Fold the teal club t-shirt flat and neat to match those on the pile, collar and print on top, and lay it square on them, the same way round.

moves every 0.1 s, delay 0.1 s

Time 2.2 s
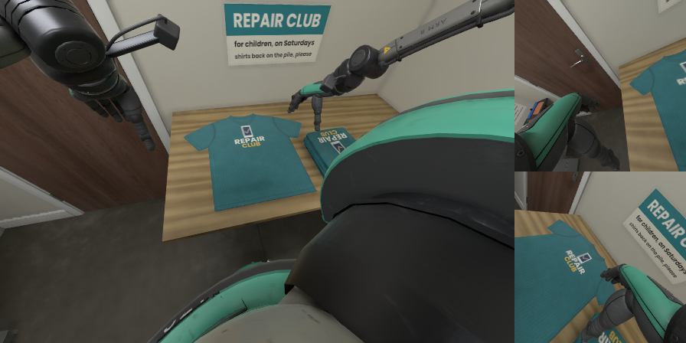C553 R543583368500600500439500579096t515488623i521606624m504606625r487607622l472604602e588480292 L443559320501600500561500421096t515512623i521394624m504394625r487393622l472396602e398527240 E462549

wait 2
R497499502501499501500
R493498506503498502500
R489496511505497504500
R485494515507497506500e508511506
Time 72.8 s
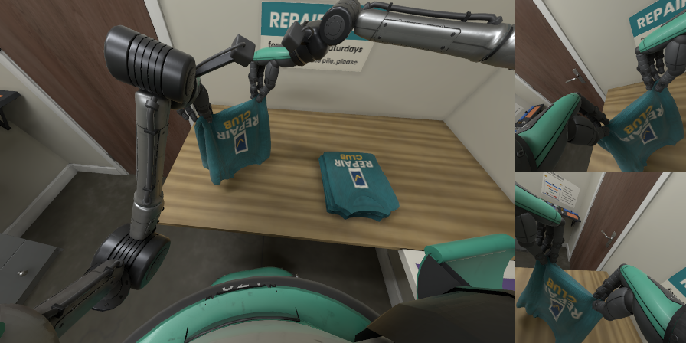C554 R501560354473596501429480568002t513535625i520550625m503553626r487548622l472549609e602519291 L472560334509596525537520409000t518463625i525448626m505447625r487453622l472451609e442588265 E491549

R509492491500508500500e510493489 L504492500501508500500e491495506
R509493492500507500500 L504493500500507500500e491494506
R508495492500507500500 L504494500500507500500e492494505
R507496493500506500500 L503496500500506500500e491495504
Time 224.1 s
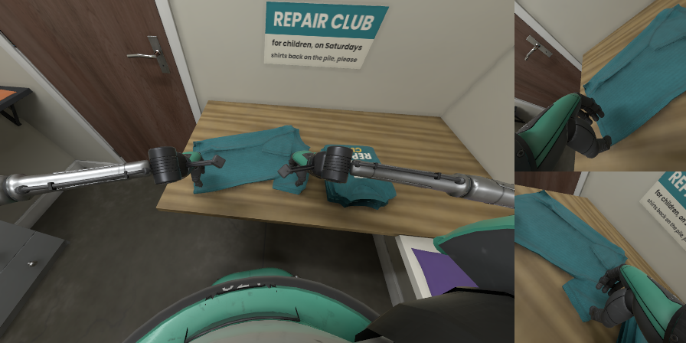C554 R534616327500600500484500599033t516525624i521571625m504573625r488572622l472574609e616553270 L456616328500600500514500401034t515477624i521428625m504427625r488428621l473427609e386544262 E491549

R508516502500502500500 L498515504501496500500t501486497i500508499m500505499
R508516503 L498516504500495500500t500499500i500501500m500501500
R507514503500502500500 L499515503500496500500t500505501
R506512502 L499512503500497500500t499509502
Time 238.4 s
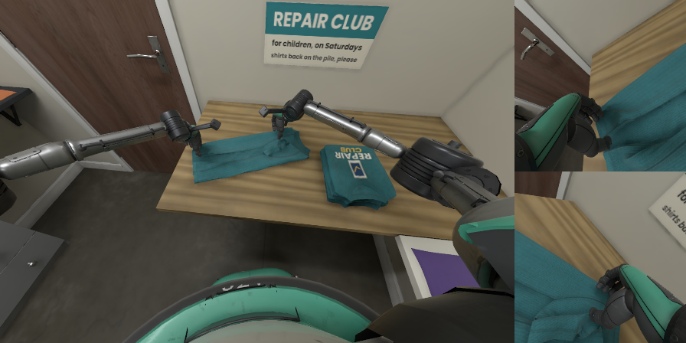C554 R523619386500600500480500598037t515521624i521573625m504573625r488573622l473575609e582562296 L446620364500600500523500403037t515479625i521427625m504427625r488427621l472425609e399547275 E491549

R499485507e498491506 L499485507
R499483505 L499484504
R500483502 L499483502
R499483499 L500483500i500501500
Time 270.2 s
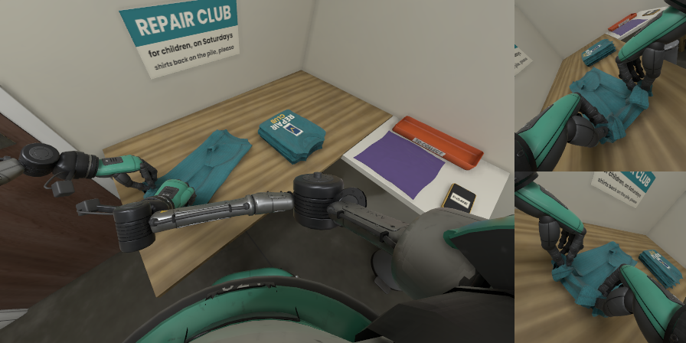C554 R443613304483598511515491599002t514539625i517555626m504556624r488549621l473551610e532576289 L418613319517598494426509433001t515461624i521446627m504444624r488452621l472450610e373538231 E491549

R512484519502501499500e510482517 L513484521502499498500
R513486521503501499500e512483516 L513486522502499498500
R513488521503500499500 L513488522502499498500
R513488523502500500500 L513488523502499498500
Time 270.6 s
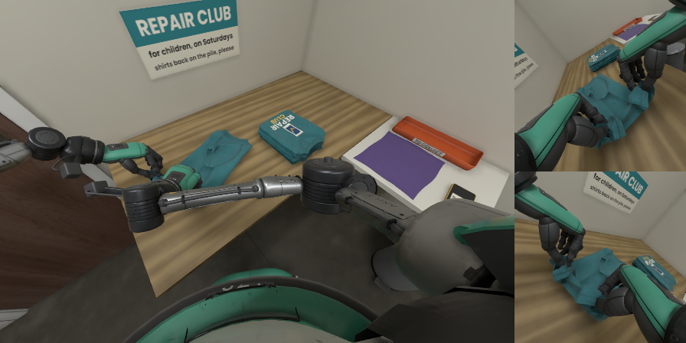C554 R448607312484598515515488598002t514539625i517555626m504556624r488549621l473551610e536571294 L423607327520598496427513432001t515461624i521446627m504444624r488452621l472450610e374539236 E491549

R514488524502500500500 L513489523502498498500
R515489524503500500500 L514489524502498498500
R515491523 L514490524502498499500
R510494516502500500500 L510493516
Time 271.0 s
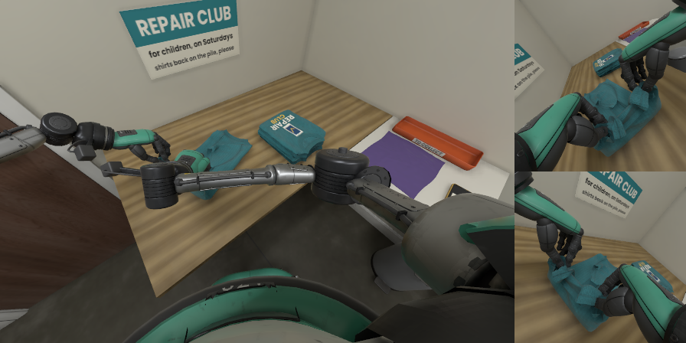C554 R454603322484597518515484598002t514539625i517555626m504556625r488549621l473551610e542568298 L429603336523597499429516431001t515461624i521446627m504444624r488452621l472450610e376540243 E491549

hold
hold
L499500499
hold
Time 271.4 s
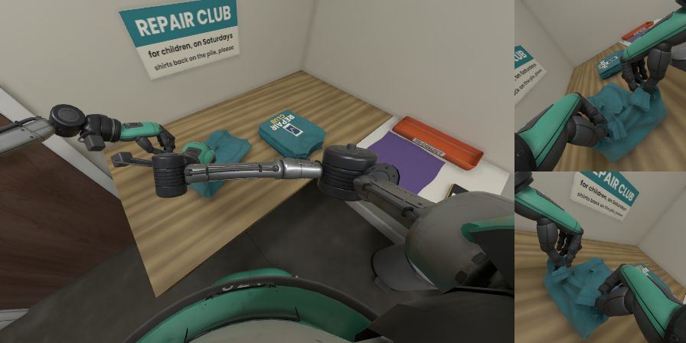C554 R456601326484597520515483597002t514539625i517555626m504556625r488549621l473551610e545567299 L431601341524597500430517431001t515461624i521446627m504444624r488452621l472450610e377541247 E491549

hold
hold
R501500499
hold
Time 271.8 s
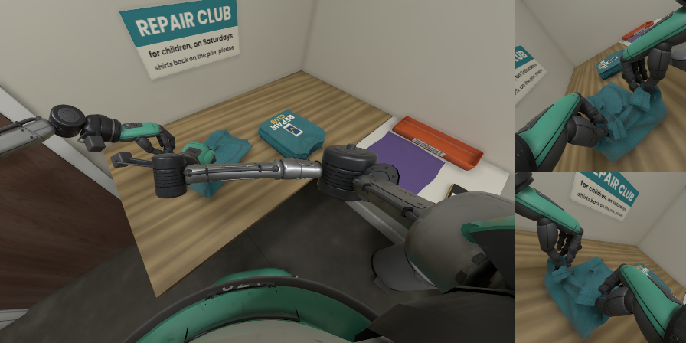C554 R456601326484597520515483597002t514539625i517555626m504556625r488549621l473551610e545567299 L431601341524597500430517431001t515461624i521446627m504444624r488452621l472450610e377541247 E491549

hold
hold
R502499502 L501499502
R506495510501500500500 L507495511501500499500e503498509
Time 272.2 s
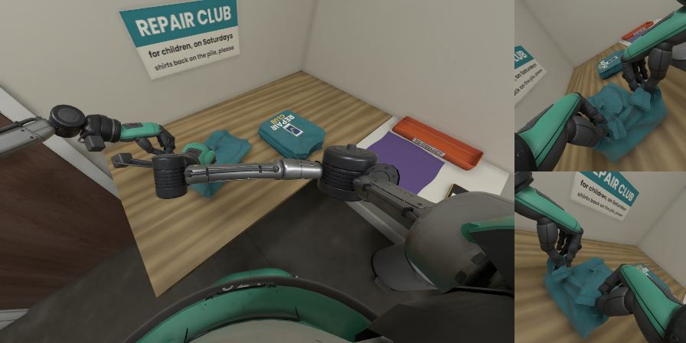C554 R456601326484597520515483597002t514539625i517555626m504556625r488549621l473551610e545568299 L431601341524597500430517431001t515461624i521446627m504444624r488452621l472450610e377541247 E491549

R511491519503499500500e513491507 L513492520503499498500e507499517
R515493525503499500500 L517493526503498498500
R517497527503500500500 L517497527503498498500
R517502526503500500500 L516501527503498499500
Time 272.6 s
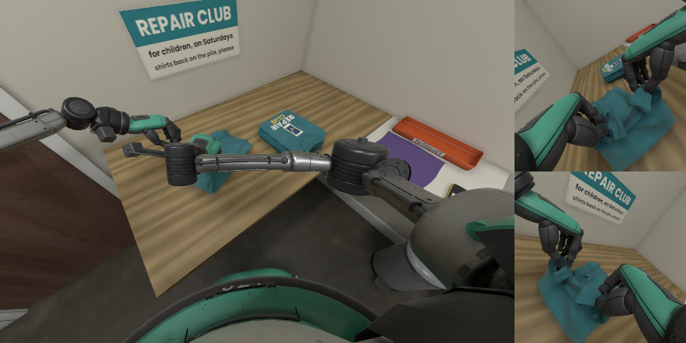C554 R461599333484596523514480597002t514539625i517555626m504556625r488549621l473551610e549565301 L436599348526597504432521430001t515461624i521446627m504444624r488452621l472450610e380541252 E491549

R516503526504500500500 L515503526503498499500
R516505526503500500500 L516505525503497499500
R516507525503500500500 L516507525503497498500
R516508525503500500500e515497501 L515508524504498499500
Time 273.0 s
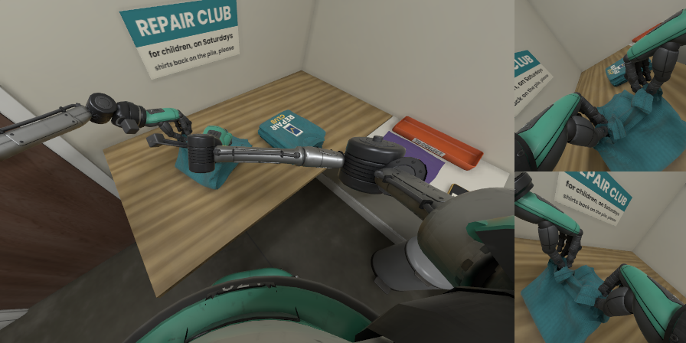C554 R467601344484595527515476596002t514539625i516555626m504556625r488549621l473551610e556564301 L443601359527596508434525429001t515461624i521446627m504443624r488452621l472450610e385543261 E491549

R515508523503500501500e514497501 L514508524504498499500
R514508522503500501500e512498501 L513508523503498499500
R513509521503500501500e511500499 L512509521503498499500
R512509520503500500500 L512510520503498499500
